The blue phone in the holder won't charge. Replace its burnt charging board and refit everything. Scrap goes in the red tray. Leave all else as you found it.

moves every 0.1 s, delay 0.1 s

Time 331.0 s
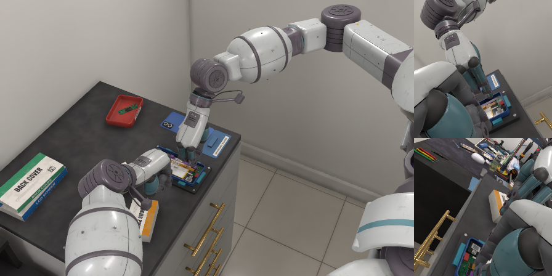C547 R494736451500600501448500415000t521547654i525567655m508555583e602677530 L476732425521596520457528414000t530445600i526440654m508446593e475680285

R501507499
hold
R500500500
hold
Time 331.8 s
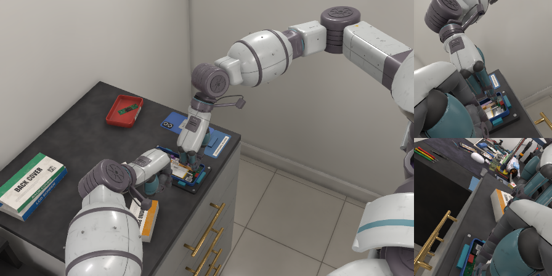C547 R494740451500600500447500415000t521547654i525567655m508555583e603678530 L475732425521596520457528414000t530445600i526440654m508446593e475680285

R500504500
hold
R500501500
Rt500503499i500497499m500500501
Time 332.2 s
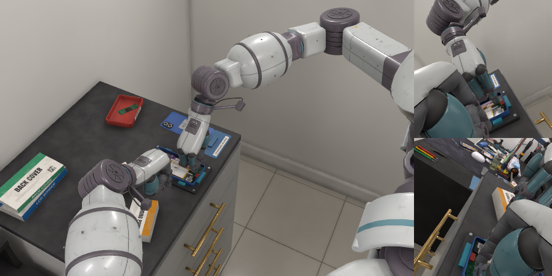C547 R494741451500600500447500415000t521547653i525567655m508555583e603679530 L475732425521596520457528414000t530445600i526440654m508446593e475680285

hold
hold
Rt500501499i500499499m500500503
Rt501499500i500503500m500500506
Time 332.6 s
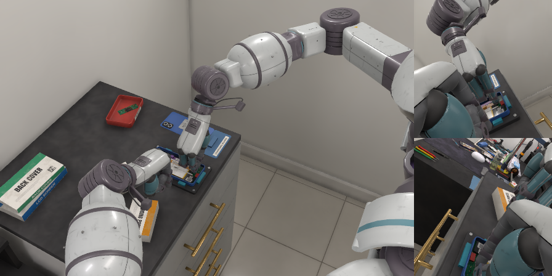C547 R494741451500600500447500415000t521547653i525567655m508555585e603680530 L475732425521596520457528414000t530445600i526440654m508446593e475680285

Rt500497500i499505500m500500507
Ri499506500m500500506
Rt500498500
hold
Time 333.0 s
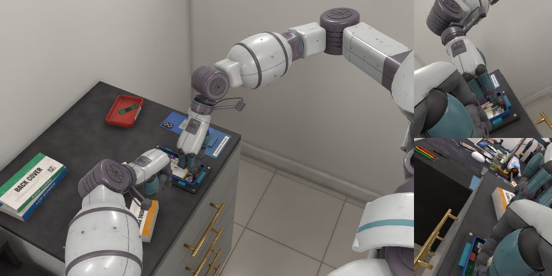C547 R494741451500600500447500415000t521544653i524572655m508554592e603679530 L475732425521596520457528414000t530445600i526440654m508446593e475680285

hold
Ri500499500
Ri500499500
hold
R500499500
R500497500
R499494500
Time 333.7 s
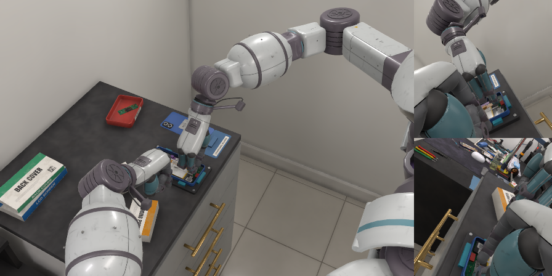C547 R494741451500600500447500415000t521544653i524572655m508554593e603679530 L475732425521596520457528414000t530445600i526440654m508446593e475680285

R497492502
R494492503
R496495502
R499499501
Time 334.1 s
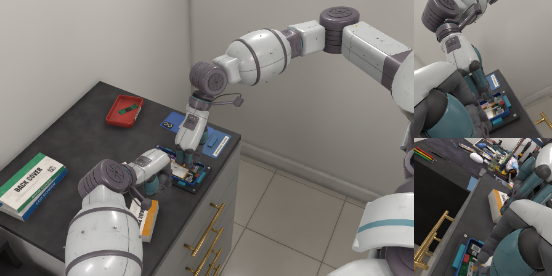C547 R492738451500600500447500415000t521544653i524572655m508554593e601678529 L475732425521596520457528414000t530445600i526440654m508446593e475680285

hold
hold
R504489509500502500500
R508480520500504500500
R510482532500512500500e529485510
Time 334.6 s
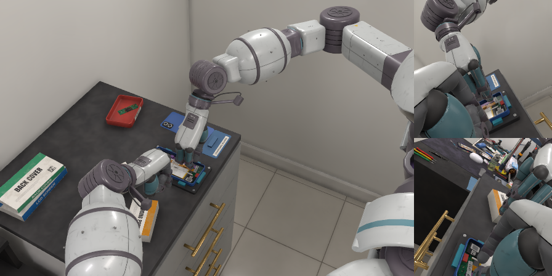C547 R493734454500600500446500416000t521544653i524572655m508554593e605676531 L475732425521596520457528414000t530445600i526440654m508446593e475680285

R510491540500521500500e535486510 L502500502
R509495545500526500500e539489509 L508501511500499500500
R508498545500527500500e538491507 L516504522501498500500
R507499537500523500500e530492505 L524505533501496499500
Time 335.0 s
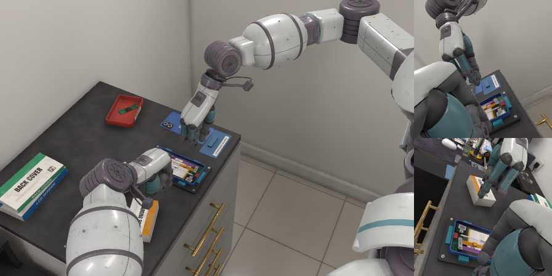C547 R498730472500600500422500438000t521544653i524572655m508554593e622671535 L478732428521596521458528414000t530445600i526440654m508446593e474680288

R505499526500516500500 L530507540501495499500
R502500513501508500500 L531509542502496500500e493504530
R500499504501503501500 L528510538503496500500e494503528
L518514524
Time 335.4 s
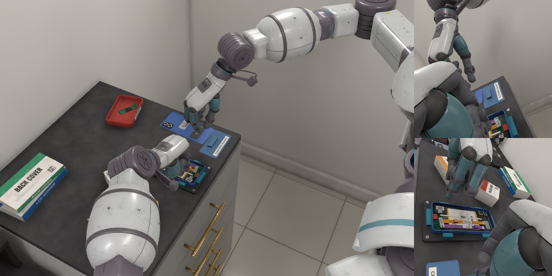C547 R500730481500600500411500455000t521544653i524572655m508554593e627670536 L489735443521595523463529412000t530445600i526440654m508446593e472682297

L508518509
L501511502501499500500
hold
hold
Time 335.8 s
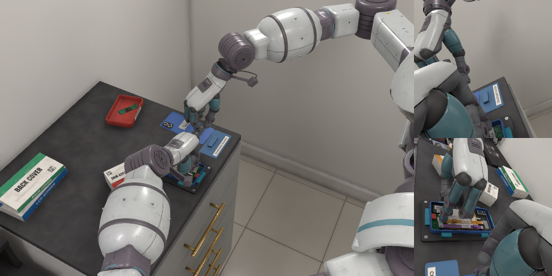C547 R500730481500600500411500455000t521544653i524572655m508554593e627670536 L494741450521595525466531411000t530445600i526440654m508446593e471685303

L500500500
hold
hold
L500503499
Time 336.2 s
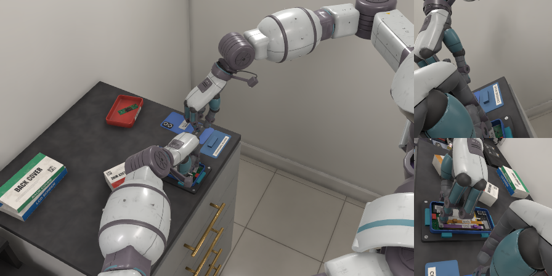C547 R500730481500600500411500455000t521544653i524572655m508554593e627670536 L494741450521595525466531411000t530445600i526440654m508446593e471685302

L500505499
L500506500
L500505500500502500500
L500504501499510500500
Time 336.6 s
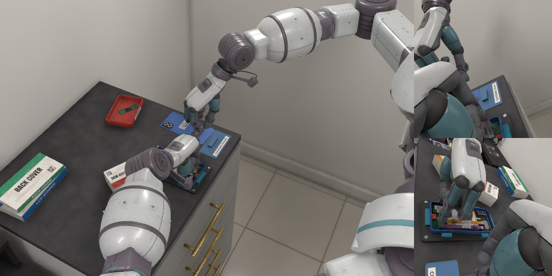C547 R500730481500600500411500455000t521544653i524572655m508554593e627670536 L494743449521595525465531412000t530445600i526440654m508446593e472686303

L499502502499517500500
L499501502500512500500e500506515
hold
L500500499500501500500
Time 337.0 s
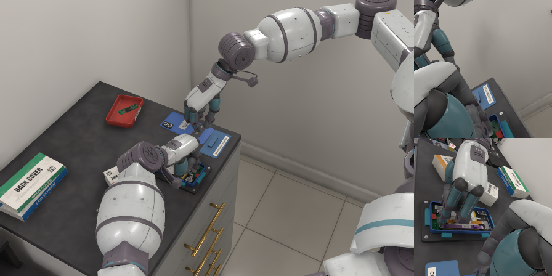C547 R499730481500600500411500455000t521544653i524572655m508554593e627669536 L494744450524595521451531419000t530446600i526440654m508446593e472689308

R500500499
hold
L500502501
L500507501
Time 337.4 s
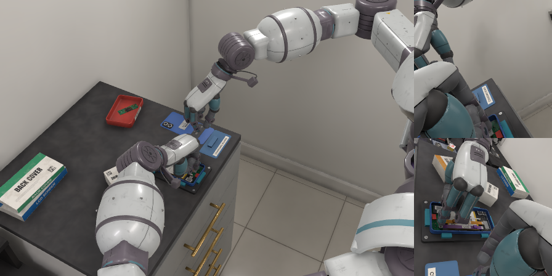C547 R499730481500600500411500455000t521544653i524572655m508554593e627669536 L494744450525595521450531419000t530446600i526440654m508446593e472689308

L500513500
L499519500i499500500
L499522500
L500515500
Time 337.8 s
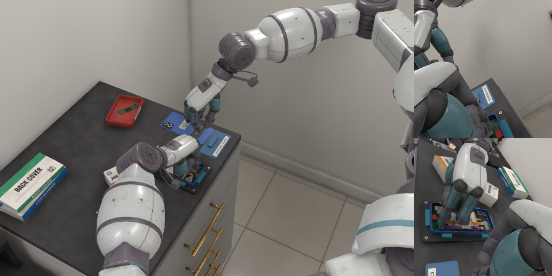C547 R500730481499600501411500455000t521544653i524572655m508554593e627669536 L494744450525594522451532419000t530446600i526440654m508446593e473691308

L500505501e498495501
L500496502i500502499e496490501
L500488501
L501487500
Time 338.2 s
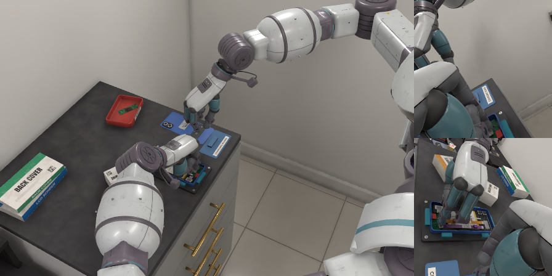C547 R499731481500600500411500455000t521544653i524572655m508554593e627670536 L494743450525594521451531419000t530445600i526441653m508446593e472689308

hold
hold
hold
hold
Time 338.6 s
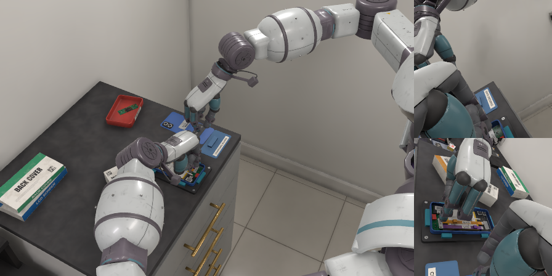C547 R500730481500600500411500455000t521544653i524572655m508554593e627670536 L494740450525595521450531419000t530445600i526441653m508446593e471688308

hold
Rt500498501i500503501
Rt499486503i498517503
Rt499467503i497537502
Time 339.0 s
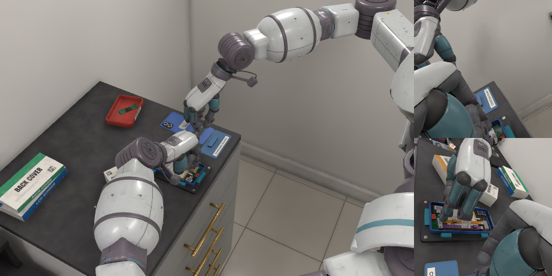C547 R499730481500600500411500455000t521543653i524573655m508554593e627670536 L494740450525595521451531419000t530445600i526441653m508446593e471688308

Rt500454500i498548498
Rt501457496i499539495
Rt501473495
hold
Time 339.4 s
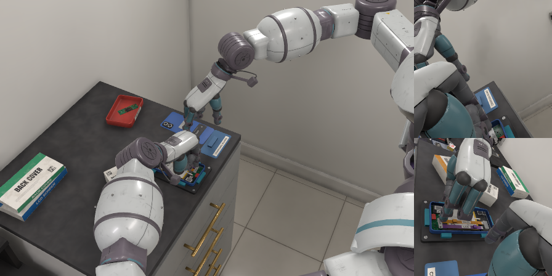C547 R499730481500600500411500455076t521494654i521625654m508554593e627670536 L494741450525595521451531419000t530445600i526441653m508446593e471688308

hold
hold
hold
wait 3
R495502507500512500500t500508502i500491502 L499493499
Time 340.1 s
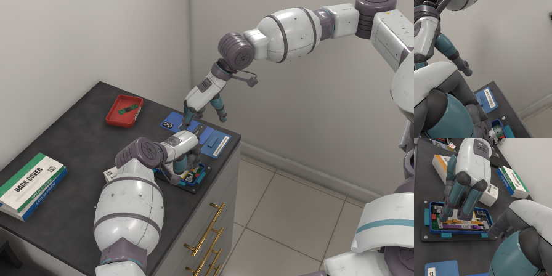C547 R499730481500600500411500455085t521487652i521629653m508554593e627670536 L494741450525595521451531419000t530445600i526441653m508446593e471688308

R490505514500524501500t500512502i500487502 L495486498
R489506517500528502500t500514501i500486501 L482486490499499500500
R488506518500530503500t500512500i500489500 L468491481499497500500e501491484
R487505518501531503500t500510500i500490500 L458492476499497501500e501490481
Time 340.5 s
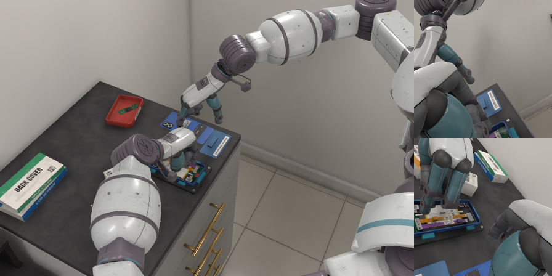C547 R496732486499600500402499482067t521498654i521616655m508554593e628671536 L490736448524595521451530418000t530445600i526441653m508446593e471686306

R486505518501531502500t500509500i500490498 L455492475499497501500e501492483
R487507518501531502500t500508498i501489492 L456494476499497500500e502494485
R487506519501530502500t501510492i502490487 L458494477499497501500
R488505517502529502500t502510485i503491483 L467495482498497501500
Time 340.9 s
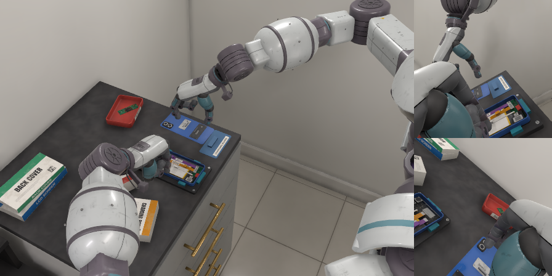C547 R490734494496600501404496528047t521510653i522602652m508554593e623674535 L471733437523595521455529416000t530445600i526441653m508446593e472682298

R490506515502526502500t502510482i502492488 L477497487
R493503509501515501500t502507487i502491494e486504497 L488498494
R498501503501505500500t500508494i501490499e494499500
Rt500509498i501489500
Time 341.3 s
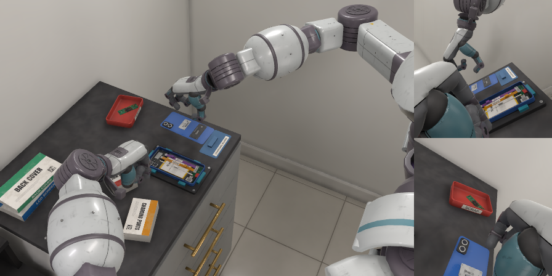C547 R486736500494600504420493559026t524524634i525588635m508554593e615678533 L460731431522596520457528414000t530445600i526441653m508446593e472681295

Rt500509500i501489501
Ri500495500
Rt500506500i500496500
R499501500t500507500i500498500
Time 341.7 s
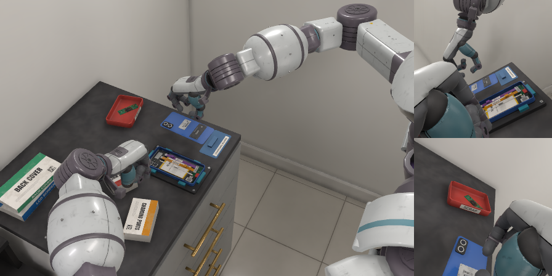C547 R486736501494600505420493559011t524534634i526577636m508554593e615678533 L461731432521596520457527414000t530445600i526441653m508446593e472681295

R499501501t500497499i500498499
Rt500500499i501495498m500500498
Rt500499500i500499500m500500501
Rt500503501m500500501
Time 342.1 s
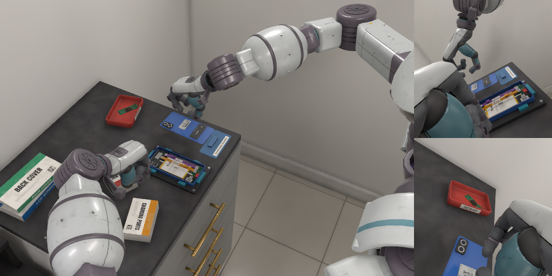C547 R486736501495600505420493559008t524536633i527573634m508554592e615678533 L460731432521596520457527414000t530445600i526441653m508446593e472681295

Rt500504500
R500507500t500502499i500500499
R500519500t500505498i501496498m500500497
R500527500t500503500i500501500m500500499
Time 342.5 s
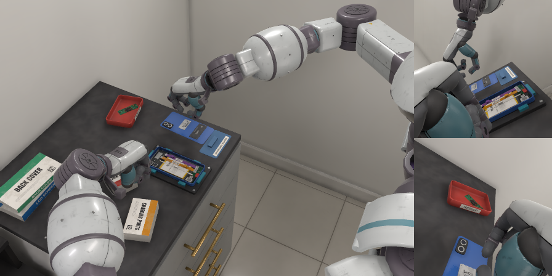C547 R486738501495600505420493559004t524539633i527574635m509554593e615680533 L461731432521596520457527414000t530445600i526441653m508446593e472681295

R500527500t500503500i500498500
R500519500t500500501i499503501m500500502e500505498
hold
R500501499
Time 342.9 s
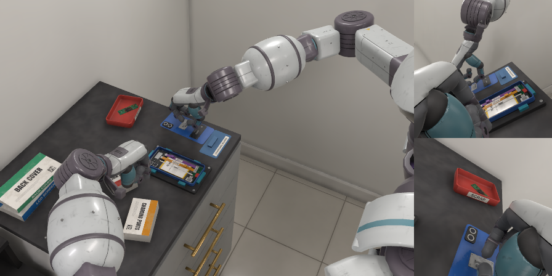C547 R486748501495600505420493559002t524542633i527574635m509554593e615682532 L460731432521596520457527414000t530445600i526441653m508446593e472681296

hold
hold
R500502501
R500505502500501500500
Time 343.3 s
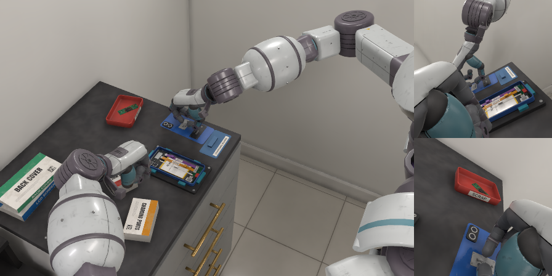C547 R486748501495600505420493559003t524542633i527575635m509554593e615683532 L461731432521596520457527414000t530445600i526441653m508446593e472681296

R500507502
R500506502
R501504501
hold
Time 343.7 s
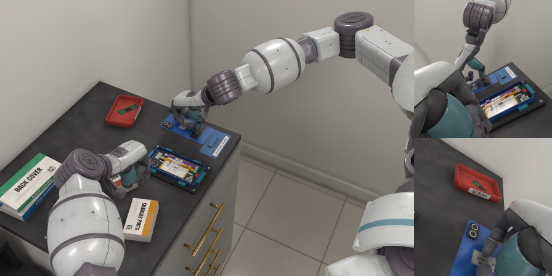C547 R486751501495600505420493560003t524542633i527575635m509554593e615684531 L461731432521596520457527414000t530445600i526441653m508446593e472681296

hold
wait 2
Rt500504500i501497500
Rt500505500i501495500
Rt500505500
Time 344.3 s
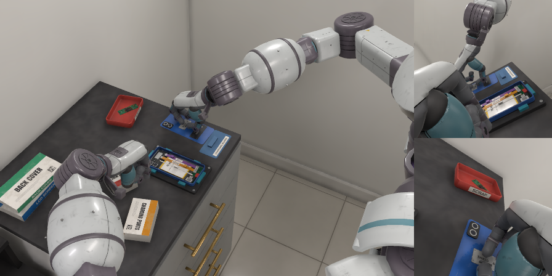C547 R486751501495600505420493560000t524543633i527574635m509554593e615684531 L461731432521596520457527414000t530445600i526441653m508446593e472681296

Rt500504500i500495500
Rt500503500i500495500
Rt500498500
Rt500501499i500499499m500500499
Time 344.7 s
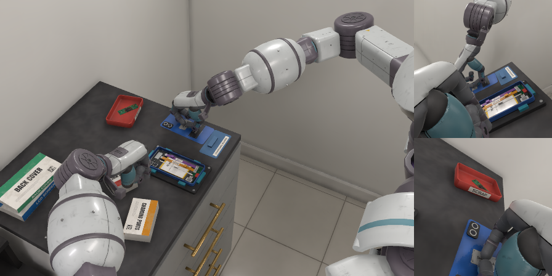C547 R486751501495600505420493560000t524548633i527567635m509554593e615684531 L461731432521596520457527414000t530445600i526441653m508446593e472681296

Rt500504498i500497498m500500497
Rm500500496
Ri501497499m500500496
Rt501504498i501496498m500500496
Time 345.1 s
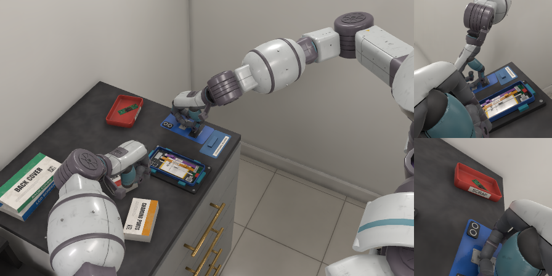C547 R486751501495600505420493560000t524548633i528567635m509555590e615684531 L461731432521596520457527414000t530445600i526441653m508446593e472681296

Rt501505498m500500496
Ri501495498m500500496
R499497500t501506497i501495497m500500497
R499491500t501507497i501494497m500500498
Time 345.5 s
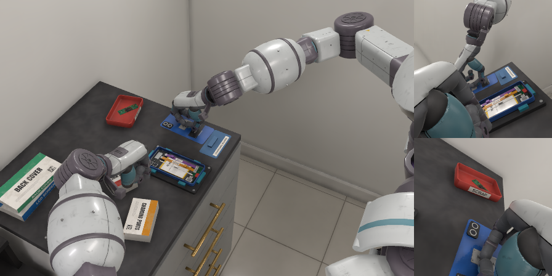C547 R486751501495600505420493560000t524548633i528566635m509555585e615684531 L461731432521596520457527414000t530445600i526441653m508446593e472681296

R499485499i501493496m500500498
R499481497t501508496m500500498
R495483487e490494500
R488488471t501509495i501492495m500501498e477499496
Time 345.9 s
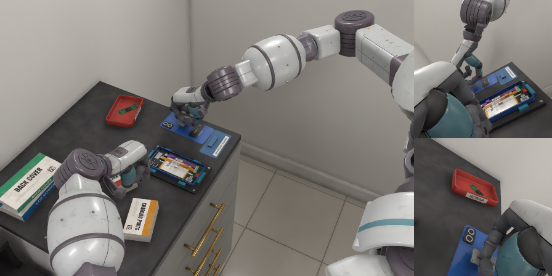C547 R486745501495600505420493560000t524548633i528566635m509555583e615682532 L461731432521596520457527414000t530445600i526441653m508446593e472681296

R483495459e467505491
R481498455e463507488
R481500454t502510495i502491495m500500498e462509486
R482500453500499500500e461509484
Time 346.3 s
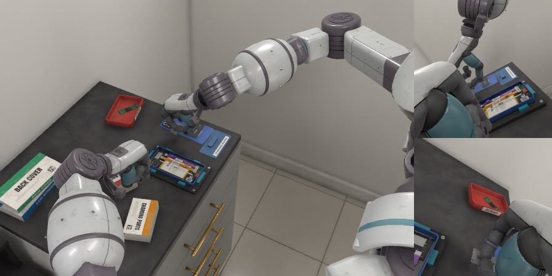C547 R478742483494600505420493560000t524548633i528566635m509556581e598684527 L460731432521596520457527414000t530445600i526441653m508446593e472681296

R483500456e463508483
R484501461e467507484
R489504472
R495509487
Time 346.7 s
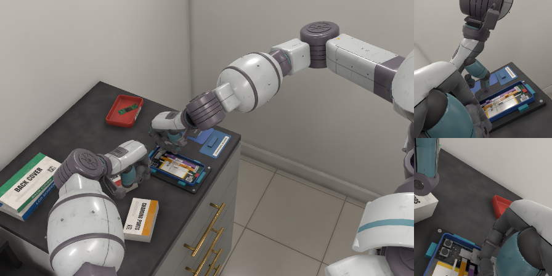C547 R471742465494600505420493559000t524549633i528566635m509555579e584688520 L461731432521596520457527414000t530445600i526441653m508446593e472681296

R499509497
hold
hold
hold
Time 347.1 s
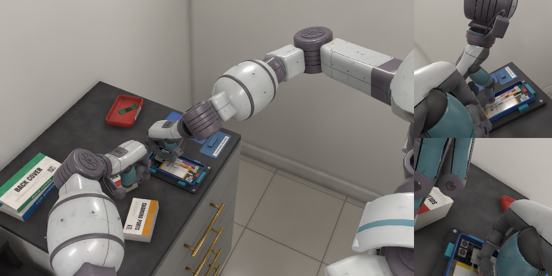C547 R471745463495600505420493559000t524549633i528566635m509555579e584689519 L461731432521596520457527414000t530445600i526441653m508446593e472681295

hold
hold
R500500501
R500499501
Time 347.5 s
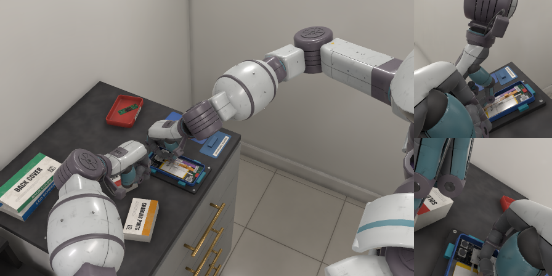C547 R470745463494600505420493559000t524549633i528566635m509555579e584689520 L460731432521596520457527414000t530445600i526441653m508446593e472681295

hold
hold
hold
R500502500500499500500
R499503500
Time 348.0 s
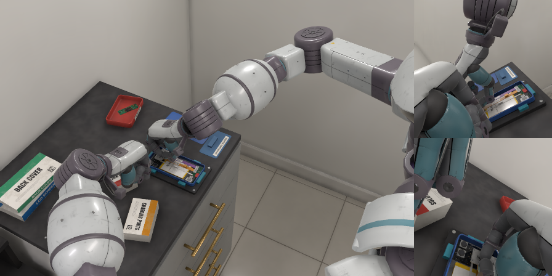C547 R470745463494600505420493559000t524549633i528566635m509555579e584689520 L461731432521596520457527414000t530445600i526441653m508446593e472681295

R500504500500499500500
R500503500
R500502500
hold
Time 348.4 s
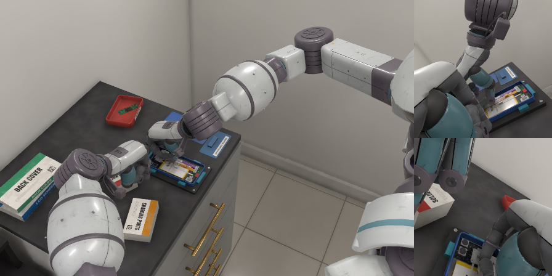C547 R470746463494600505419493558000t524549633i528566635m509555579e584690520 L461731432521596520457527414000t530445600i526441653m508446593e472681295

hold
Rt501505498i501495498
Rt500500501i500499500
Rt500499500i500501500
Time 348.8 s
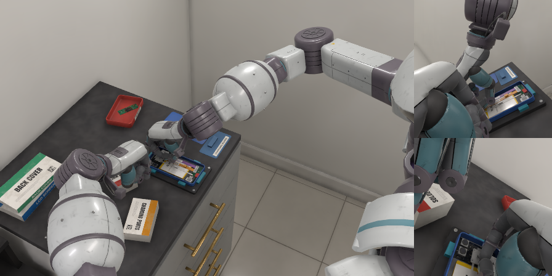C547 R470746463494600504419493558000t525549633i529566635m509555579e584690520 L461731432521596520457527414000t530445600i526441653m508446593e472681295

hold
Rt500498500i500502500
Rt500498500i500502500
Rt500494500i499507500m500500501
Rt500493500i498509500m500499506
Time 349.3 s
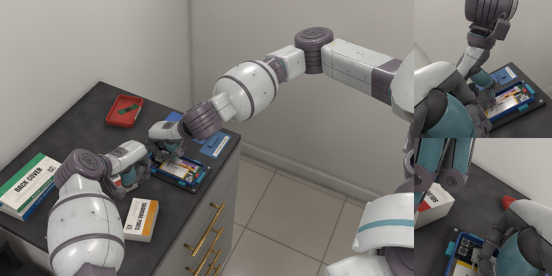C547 R470746463494600505419493558000t524547633i528569635m509555579e584690520 L461731432521596520457527414000t530445600i526441653m508446593e472681295

Rt500492500i499506500m500500507
Rt500497500i499502500m500500507
Rt500501500m500500507
Rm500499506
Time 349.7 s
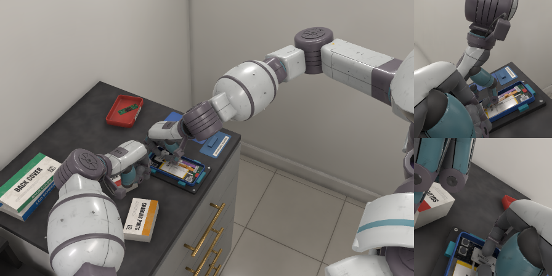C547 R470746463494600505419493558005t524540633i527576635m509555587e584690520 L461731432521596520457527414000t530445600i526441653m508446593e472681295

Rm500500505
hold
Rm500500501
R501494502500499500500t500499500
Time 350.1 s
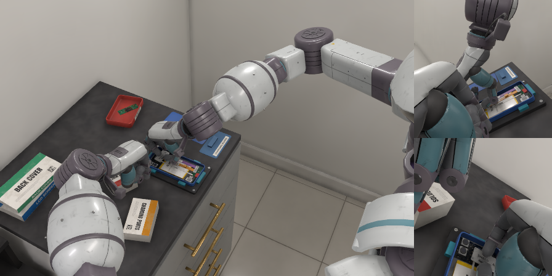C547 R470746463494600505419493558003t524542633i527575635m509555593e584690520 L461731432521596520457527414000t530445600i526441653m508446593e472681295

R504484507500497500500
R508480512500490500500e519482514
R513486518500480499500
R516492521500473498500 L502501508
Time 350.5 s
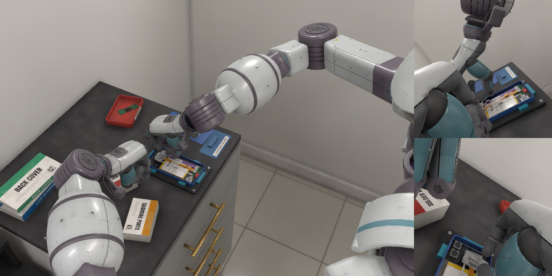C547 R472741466494600505415493552004t524541633i527575635m509554593e588686523 L460731431521596520457528414000t530445600i526441653m508446593e472681295

R516495522499470498500 L505504522501501500500e496502518
R515496522499470498500 L506505530e495502526
R515498522499470498500 L505505530500501499500e496504527
R515497521499470498500 L504504528501502499500e497505527
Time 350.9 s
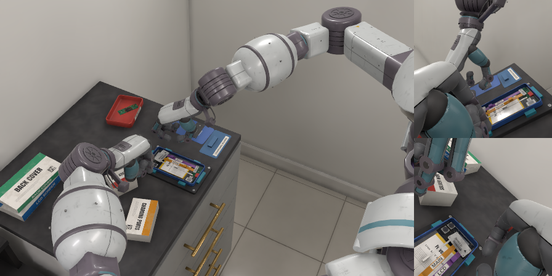C547 R480738476496600503400496506004t524541633i527575635m509554593e609676532 L462733441522595520456528415000t530445600i526441653m508446593e471682305

R515497521498471498500 L505504526
R514495521498472498500e518482506 L506504530501501500500
R514497520499472498500e512486504 L507508538501502500500
R513497520499473499500 L507512539501502500500
